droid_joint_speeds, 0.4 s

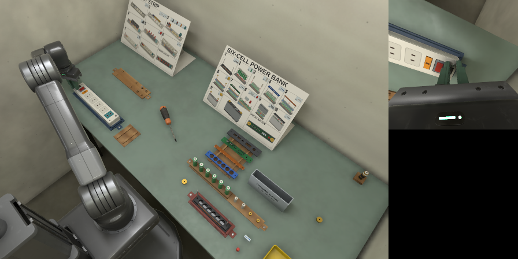R joints -75 64 48 0 68 -132, 301 642 878, 0 0 -100, -46 89 0, 13. Torso joints 471. Base. Camera 31 -435 1944, 39 38 -84, 70 -72 1

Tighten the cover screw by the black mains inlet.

[0.01, -0.01, 0.01, 0.02, -0.01, -1.31, 1.00, 0.000, 0.000, 0.000, 0.000]
